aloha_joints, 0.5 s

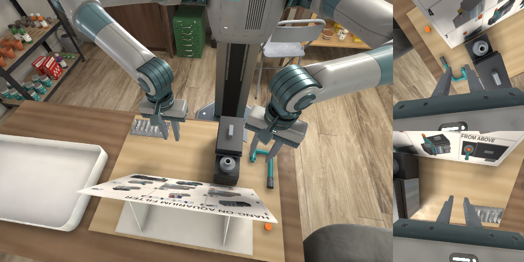R joints 112 36 -121 102 -76 69 61, 611 -207 118, 0 0 -100, -2 -100 0, 30. L joints 95 23 -91 86 -86 90 -136, 666 82 159, 2 -3 -100, -33 -94 2, 38. Torso joints 715. Base. Camera 968 -35 696, -55 -13 -82, -16 99 -5
[1.663, 0.399, -1.580, 1.506, -1.497, 1.569, -2.372, 0.30, 1.947, 0.623, -2.103, 1.786, -1.329, 1.212, 1.058, 0.23, 0.715, 0.000, 0.000, 0.000]

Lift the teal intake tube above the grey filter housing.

[1.552, 0.556, -1.613, 1.625, -1.594, 1.457, -2.153, 0.30, 1.947, 0.623, -2.104, 1.784, -1.329, 1.212, 1.057, 0.23, 0.715, 0.000, 0.000, 0.000]
